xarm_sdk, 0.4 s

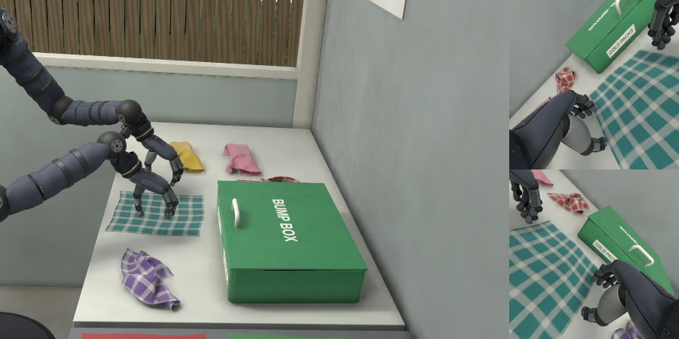R 570 -70 62, 2 -1 -100, 98 21 2, 52, tips 15 13 124, 21 80 126, 4 80 125, -13 81 121, -27 83 109. L 561 151 54, -1 0 -100, -100 9 1, 52, tips 15 -13 125, 21 -80 125, 4 -80 125, -13 -81 122, -28 -83 110. Base. Camera 773 -1542 832, 3 92 -39, 100 0 8
right.set_servo_cartesian([570.5, -69.7, 61.6, 178.9, 0.8, 101.9])
right.set_gripper_position(459)
right.move_thumb(14.9, 13.4, 124.1)
right.move_index(20.9, 80.3, 125.6)
right.move_middle(3.7, 80.2, 125.1)
right.move_ring(-12.6, 80.8, 121.2)
right.move_little(-27.3, 82.6, 109.1)
left.set_servo_cartesian([560.8, 151.0, 54.3, 179.5, 0.1, -95.4])
left.set_gripper_position(459)
left.move_thumb(14.9, -13.4, 124.7)
left.move_index(21.1, -80.0, 125.4)
left.move_middle(4.1, -80.3, 125.2)
left.move_ring(-12.8, -80.9, 121.7)
left.move_little(-27.7, -83.0, 109.5)
base.move(0.0, 0.0, 0.0)

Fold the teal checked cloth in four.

right.set_servo_cartesian([567.5, -71.1, 54.4, 180.3, 0.1, 98.8])
right.set_gripper_position(457)
right.move_thumb(14.9, 13.2, 124.1)
right.move_index(20.9, 80.4, 125.5)
right.move_ring(-12.5, 81.2, 121.2)
right.move_little(-27.4, 82.7, 109.1)
left.set_servo_cartesian([560.8, 151.0, 54.5, 179.5, 0.1, -95.4])
left.move_thumb(14.9, -13.2, 124.7)
left.move_index(21.1, -79.9, 125.4)
left.move_middle(4.1, -80.6, 125.1)
left.move_ring(-12.8, -80.7, 121.7)
